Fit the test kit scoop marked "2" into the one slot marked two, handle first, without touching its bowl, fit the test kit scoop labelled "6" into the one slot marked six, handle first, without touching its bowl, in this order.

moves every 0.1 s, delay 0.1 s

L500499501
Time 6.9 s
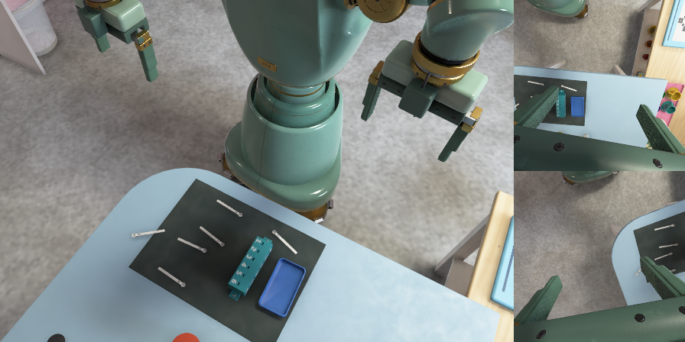C558 R441630387499600500580501440110e411581453 L552620340500600499580500440110e607568387

R500499501 L501500500
L504501498500500501500
L508503496500501504500
L513505494500502506500e516515503
L517509491500503508500e519519504
L517514489500504510500e521526502
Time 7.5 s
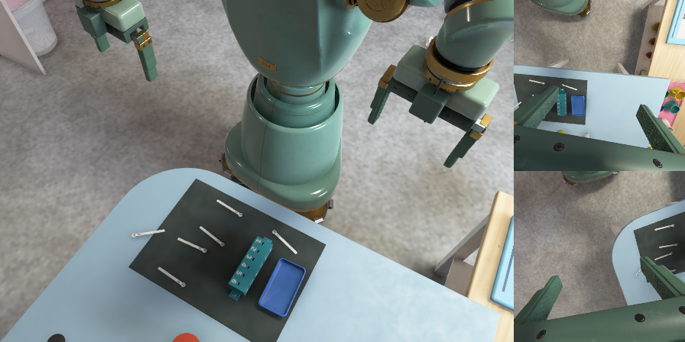C558 R441630387499600500580501440110e411581453 L556622338493600500578505438110e614574388

L516520488500506511500e522533499
R501500500 L512525488500509512500e521539496
L505530488499512512500e517544492
L496534489498515512500e511546488
L485535489498518512500e504546484
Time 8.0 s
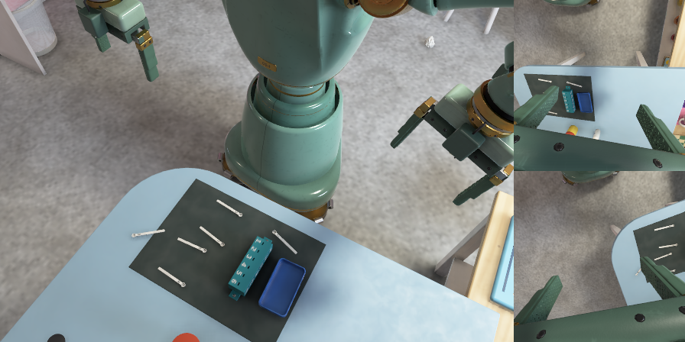C558 R441630387499600500580501440110e411581453 L562634332473596502566520428110e623591386

L474534490497520511500e495544478
L465532492495522510500e489540475
L457527495493524508500
L453521497492525506500
L452516498491525505500e474519472
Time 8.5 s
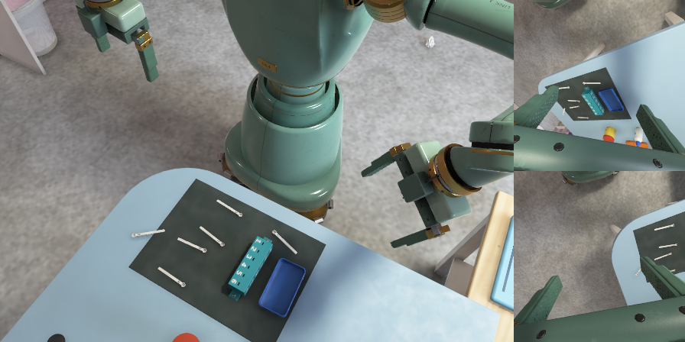C558 R441629387499600500580501440110e411580453 L546652327457590510527524407110e619614373

L454510499490523504500e472508475
R500499501 L456505501489523503500e472503477
L464503502490520501500e476501482
L472501501491515500500e480498486
L479500501493511500500e485496490
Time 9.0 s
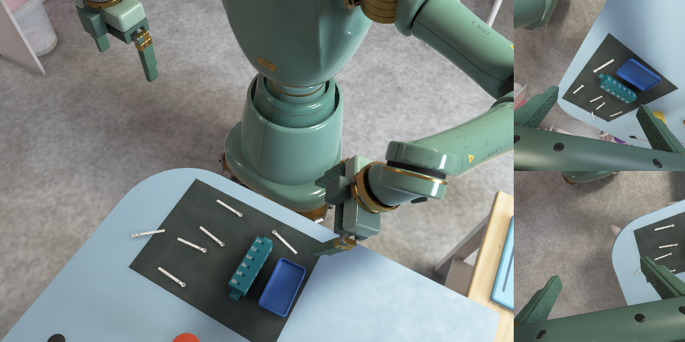C558 R441630387499600500580501440110e411581453 L522658326458589514482507402110e604620360

L487499501495507500500e490497494
L494499501498504500500
hold
hold
hold
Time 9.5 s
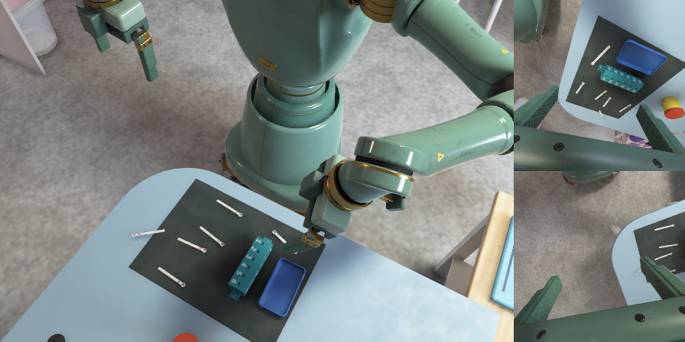C558 R441630387499600500580501440110e411580453 L515658327460591513470500405110e599619357

hold
hold
hold
L501499501
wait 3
L500501501499501498497
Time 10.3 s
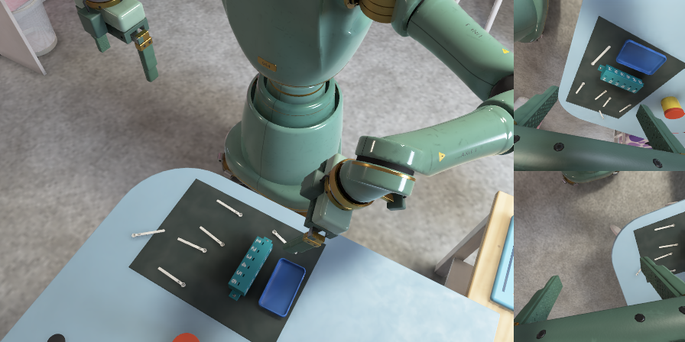C558 R441630387499600500580501440110e411580453 L515658327460591513470500405110e599619357

L500503501498502495488
L499507502496505490500
L499512503494508485486
L498517503492510481500
L497519504490511478486
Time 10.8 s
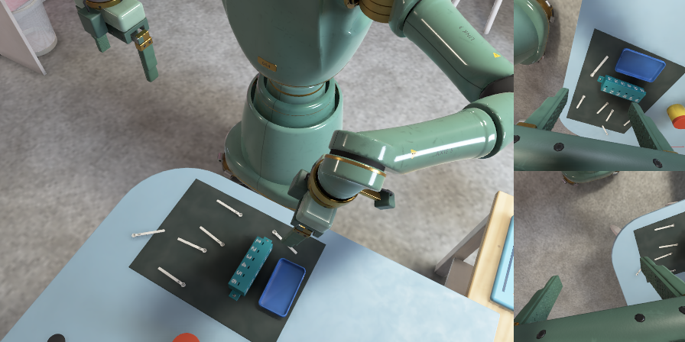C558 R441630387499600500580501440110e411580453 L515662328478597509461500408084e594619354

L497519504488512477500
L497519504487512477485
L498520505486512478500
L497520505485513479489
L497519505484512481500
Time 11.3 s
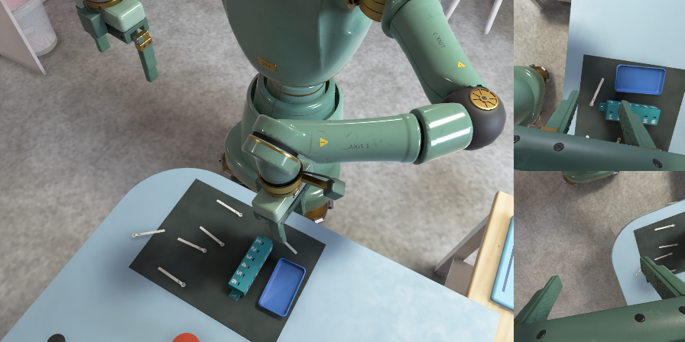C558 R441630387499600500580501440110e411580453 L513674330520597486441500419044e576619348

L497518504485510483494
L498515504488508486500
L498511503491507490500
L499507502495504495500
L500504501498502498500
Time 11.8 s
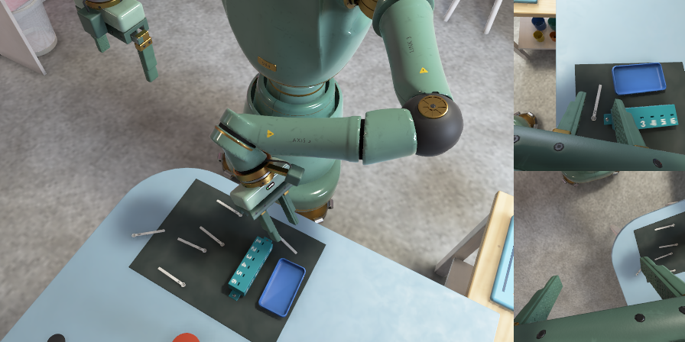C558 R441630387499600500580501440110e411580453 L512682331539583460429500430038e561621347

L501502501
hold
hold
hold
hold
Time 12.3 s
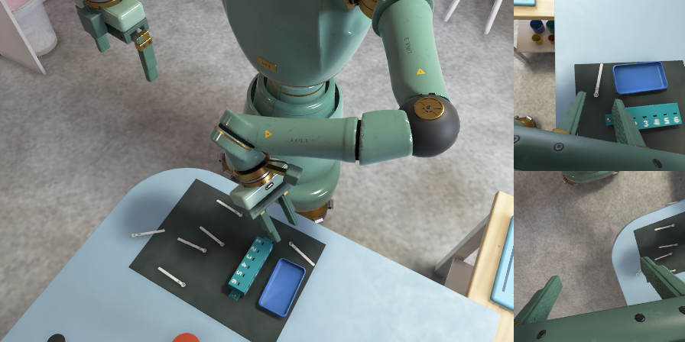C558 R441630387499600500580501440110e411580453 L512683331540582459428500431038e561622347

hold
L501499500
L504500497
L508500493
L515502488500499500500
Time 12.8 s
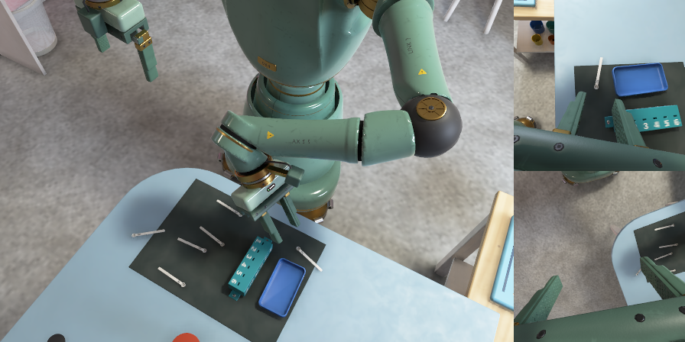C558 R441630387499600500580501440110e411580453 L513683330540582459428500431038e561622347

L520503485
L520504485
L517504487499499500500
L510504493
L504502497
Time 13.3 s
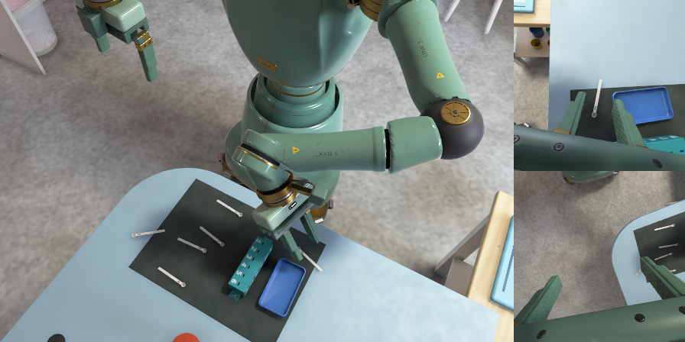C558 R441630387499600500580501440110e411580453 L522685323541582459429500429038e570624348

hold
hold
hold
L500500501500500500472
L500501501
L500502501
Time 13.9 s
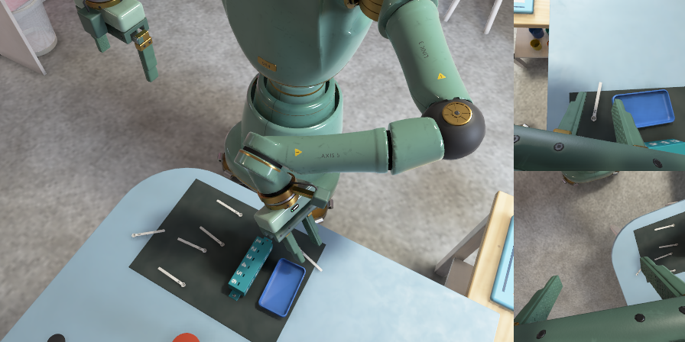C558 R441630387499600500580501440110e411580453 L523686322541582459429500429023e571625348

L501503500
L501506500
L501509501
L500511501
L500511501
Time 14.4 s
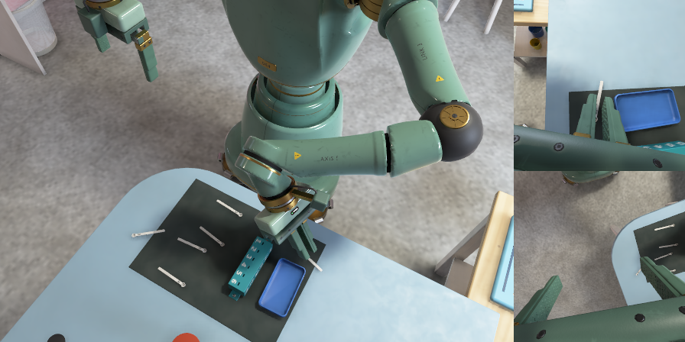C558 R441630387499600500580501440110e411580453 L523689322541582459429500429010e571626348

L500508501
L500504500
hold
hold
hold
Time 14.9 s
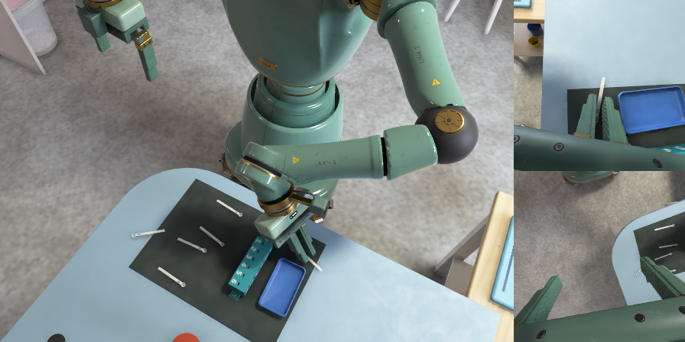C558 R441630388499600500580501440110e411580453 L523692322541582459429500429010e571629348

L500501500500500500490
hold
L501501500
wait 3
L501498500
L501494500
L500488500501500501500
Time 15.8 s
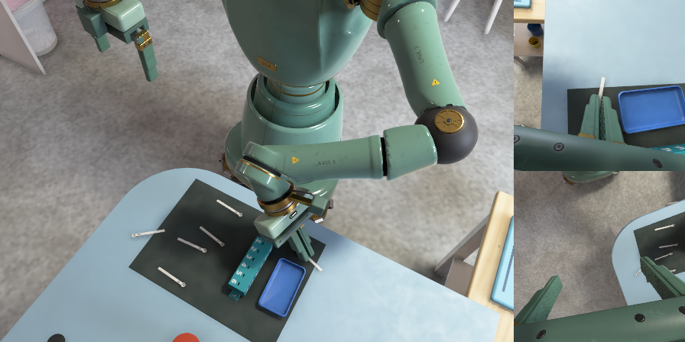C558 R441630387499600500580501440110e411580453 L523692322541582459429500429004e571628348

L498484501502500502500
L494482501505499506500
L491482501509497510500
L487483501514496514500
L484485502518495519500
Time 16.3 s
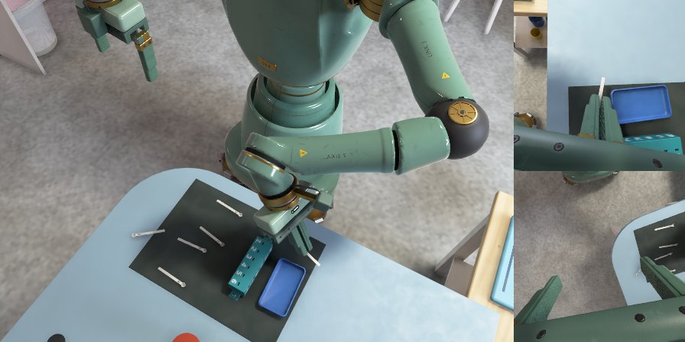C558 R441630387499600500580501440110e411580453 L521684323534588467431499428004e573624348

L483487501519495522500
L483488500519495523500
L483489500519495524500
L483489500518495524500
L485490500518494524500
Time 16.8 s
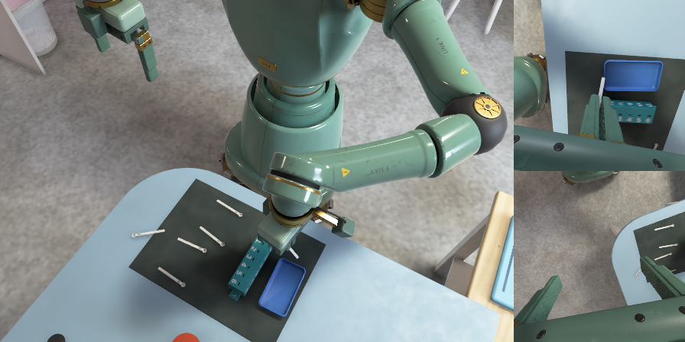C558 R441630387499600500580501440110e411580453 L511677323497600503438500422004e580624350

L486492500518494525500
L486493499517494525500
L487494500516495525500
L489496500514495523500
L492499499512495520500
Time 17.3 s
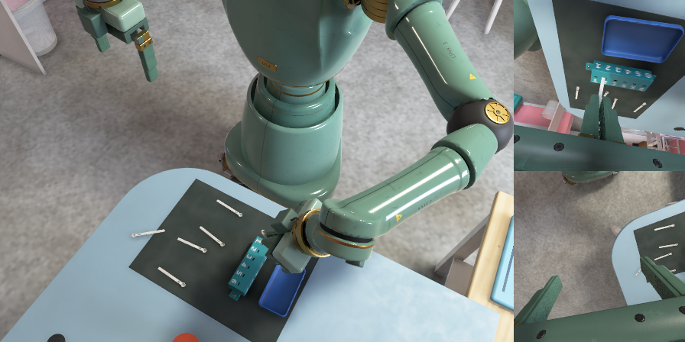C558 R441630387499600500580501440110e411580453 L503673323452582531446500416004e586630352

L495501500509497515500
L497503501506498510500
L499503501503499505500
L500502500
hold
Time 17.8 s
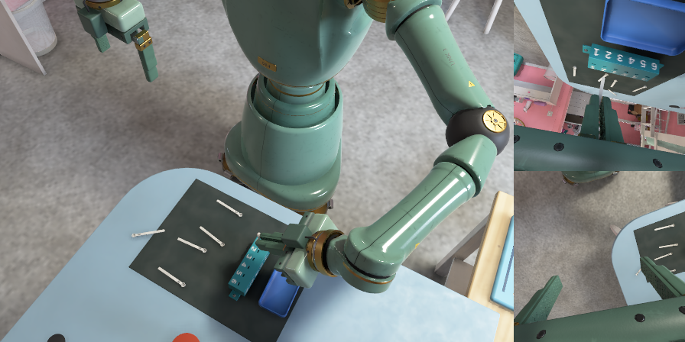C558 R441630387499600500580501440110e411580453 L500674322432563538451500413004e588636354

L500500501500500500500
hold
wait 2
L501501501
L500502501
L500502501
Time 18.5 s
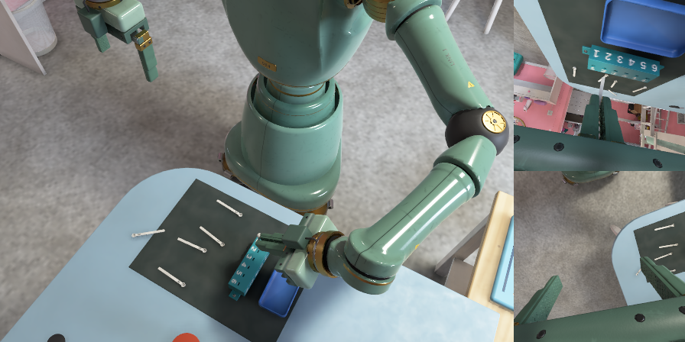C558 R441630387499600500580501440110e411580453 L500675323432562538451500413004e588636354

L500503501
L500504501
L499505501
L499505501
L500504501
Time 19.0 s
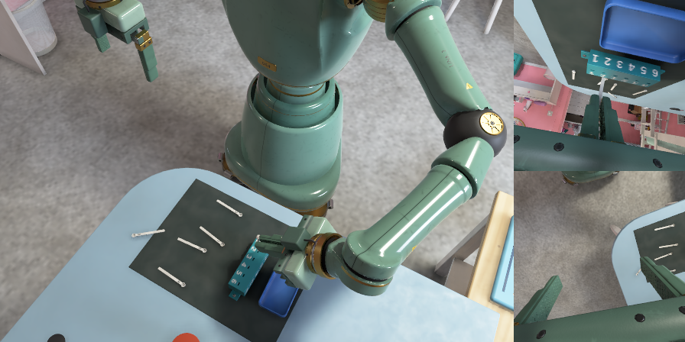C558 R441630387499600500580501440110e411580453 L500677323432562538451500413004e587637354

L501504501e501498499
L500504500
L500504500
L500504500
L501504501
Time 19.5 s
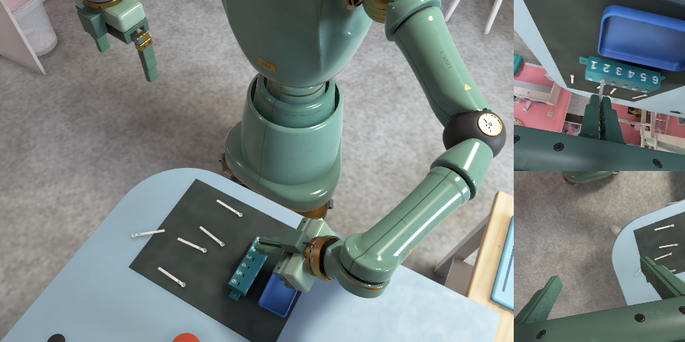C558 R441630387499600500580501440110e411581453 L500680323432562538451500413004e587637354

L500504501
L500504500
L500504500
L500504501
L500504501
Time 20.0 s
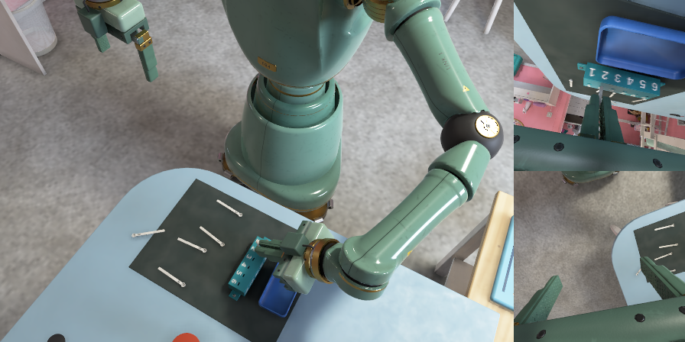C558 R441630387499600500580501440110e411581453 L500683323432562538451500413004e587638354

L500503500
L500502500
hold
L500500501499500500500
hold
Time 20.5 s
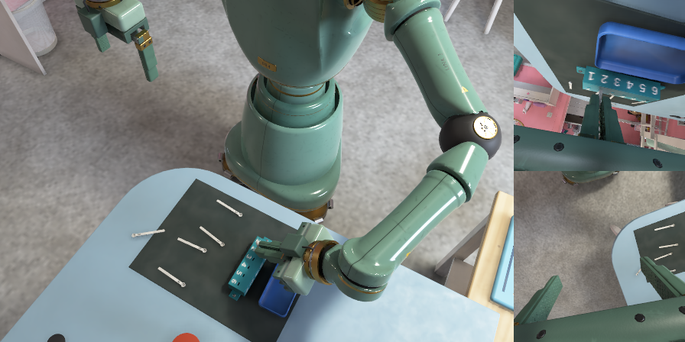C558 R441630388499600500580501440110e411581453 L500684323432562538451500413004e586639354

hold
L501500500500500500534
hold
hold
hold
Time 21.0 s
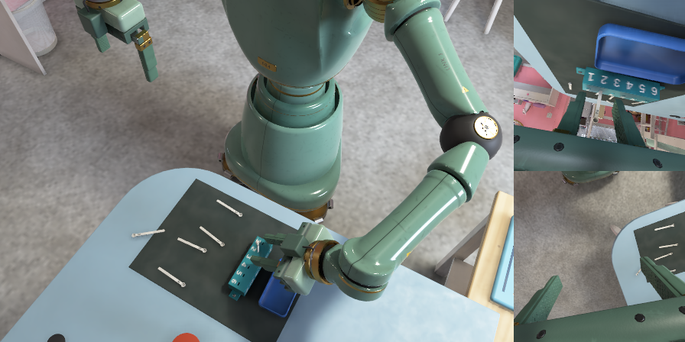C558 R441630387499600500580501440110e411581453 L500684323432563538451499413038e587639354

hold
hold
L501496500499499499500
L502491500499498498500
L504484499498496495500
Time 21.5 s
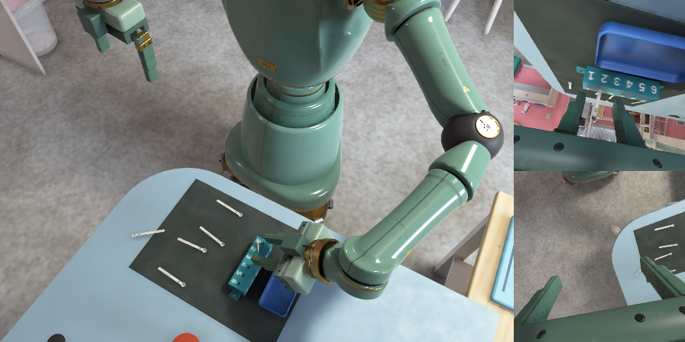C558 R441630387499600500580501440110e411581453 L500683323432564537452499413038e587639354

L503476498496493492500
L497471500495491490500
L488470502495490489500
L475475506496490487500
L464482509496490487500
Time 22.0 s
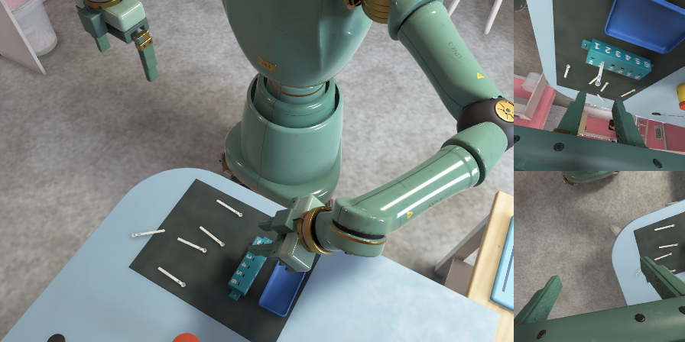C558 R441630387499600500580501440110e411581453 L497669322440577521466499406038e590630354

L456490511496489487500
L452496512497489487500e452486487
L450498512497489486500e444484489
L451499512498489486500
L453503512499489487500
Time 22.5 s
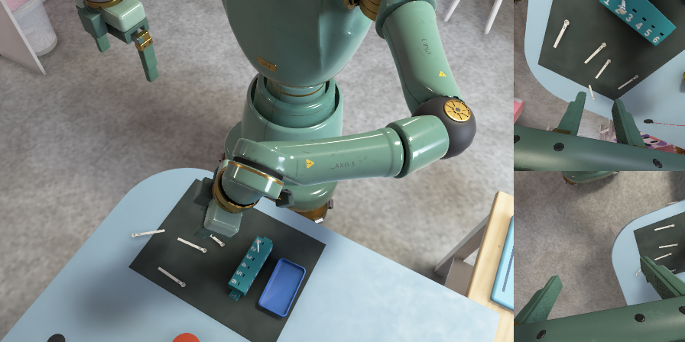C558 R441630387499600500580501440110e411580453 L472666328459591506485500401038e567623347

L455507511499489487500
L461517510499489486500
L467526509500489486500
L473535507500489487500
L478539506501489488500
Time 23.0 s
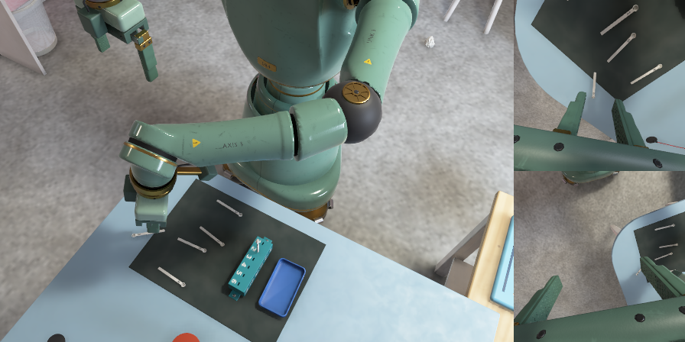C558 R441630387499600500580501440110e411581453 L450674333484599499506500400038e533619351

L484535505501491490500
L489527504501493492500
L494518503501496495500
L498510502501498497500
hold
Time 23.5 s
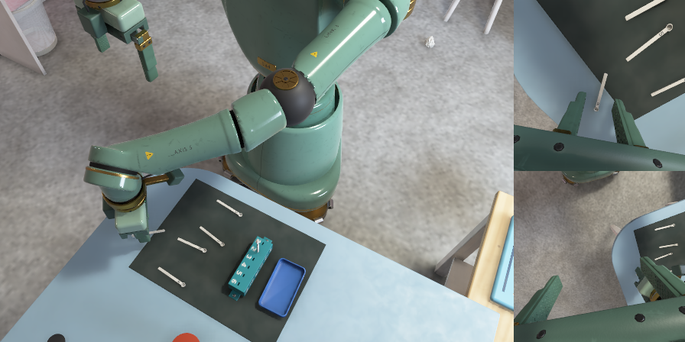C558 R441630387499600500580501440110e411581453 L444689335499600500519500402038e510626364

hold
hold
L500500501500500500476
L500501500
L500502500
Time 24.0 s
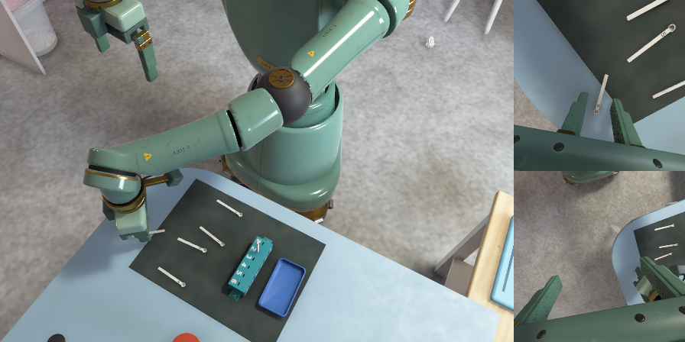C558 R441630387499600500580501440110e411581453 L444690335500600500520500402017e509626366

L500503500500501501500
L501504499
L501505499500501500500
L500505500
L500504501
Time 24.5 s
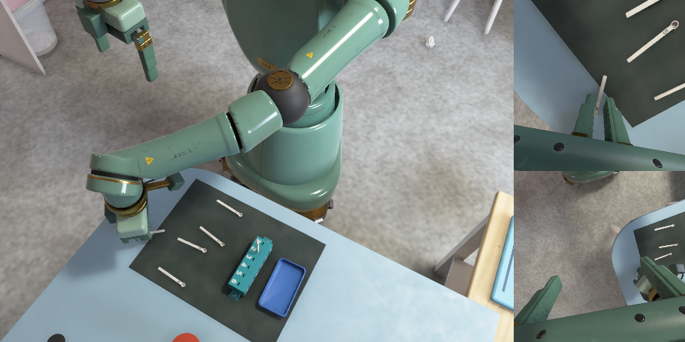C558 R441630387499600500580501440110e411581453 L444692335500600500518500402014e508628367

L500504501
L501504500
L500504500
L500499500
hold
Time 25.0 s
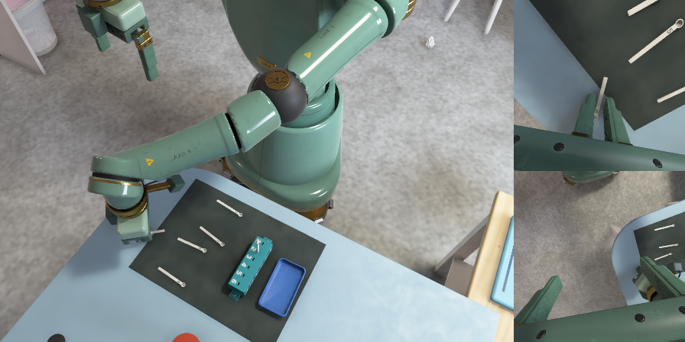C558 R441629388499600500580501440110e411581453 L444694335500600500518500402014e508629368

hold
hold
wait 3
L501499501499500500486
hold
hold
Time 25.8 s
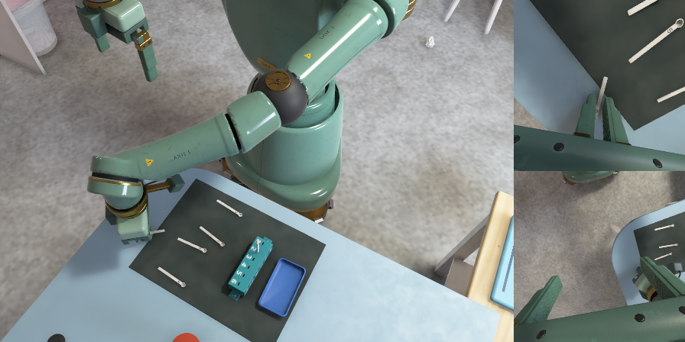C558 R441630387499600500580501440110e411581453 L444694335500600500518500402004e508629367

hold
L500500500
hold
hold
L500498501500501500500
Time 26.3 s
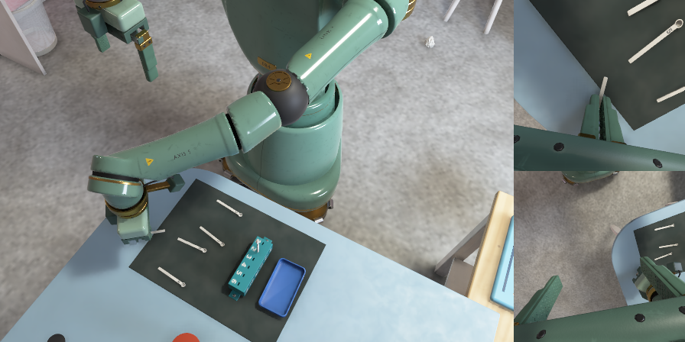C558 R441630387499600500580501440110e411581453 L444694335500600499518499402004e508629367

L501495502500503500500
L506491504500507501500
L512488506500511501500
L521488510501516501500
L530490514501520501500
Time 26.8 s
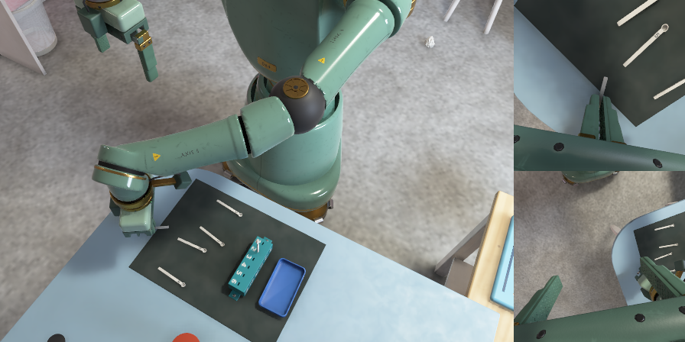C558 R441630387499600500580501440110e411581453 L448689337498600499501499400004e518627359

L536495516501522501500
L536501516501522501500
L530507513501518501500
L521509509501514500500
L511507505500509500500
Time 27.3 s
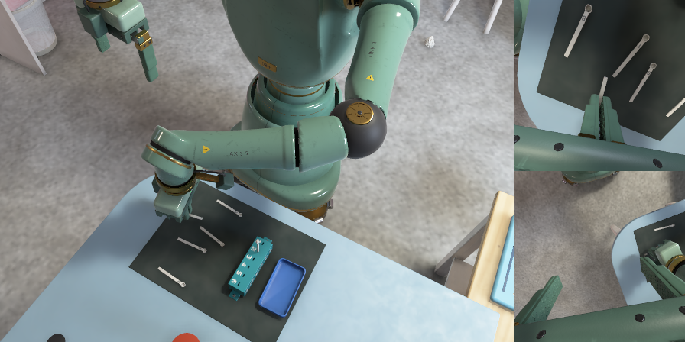C558 R441630387499600500580501440110e411581453 L464690344496600501468499405004e537628351

L505505503500504500500
hold
hold
hold
L500500501500501500500
L500502501
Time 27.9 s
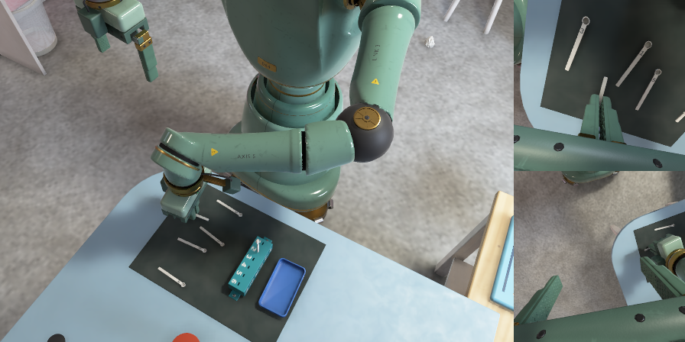C558 R441630387499600500580501440110e411581453 L466692345496600501463500407004e540630350

L500503500
L500503500
L500504500
L501504501
L500499500
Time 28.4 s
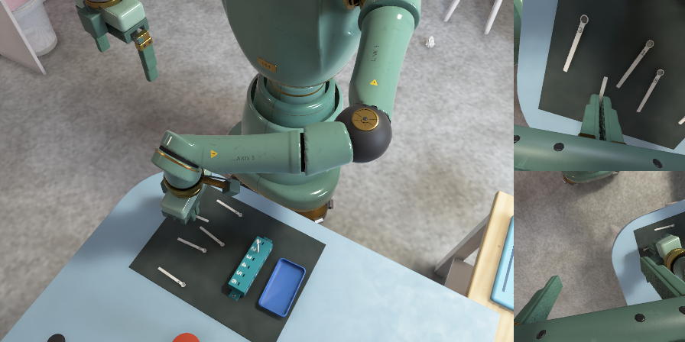C558 R441629388499600500580501440110e411581453 L465694345497600501462500407004e539631350

hold
hold
L501499501
hold
hold
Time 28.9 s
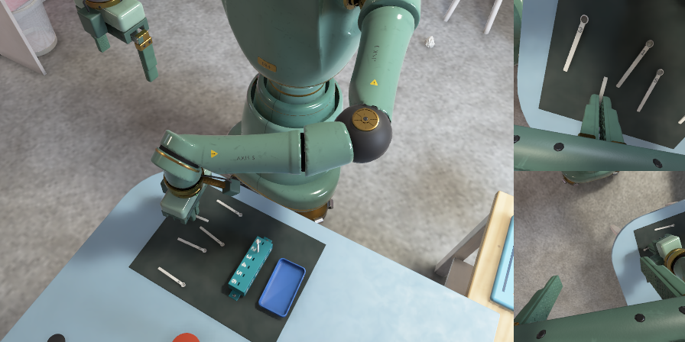C558 R441630387499600500580501440110e411581453 L465693345496600501462500407004e539631350

L500500500500500500520
hold
L501499501
L501499501
hold
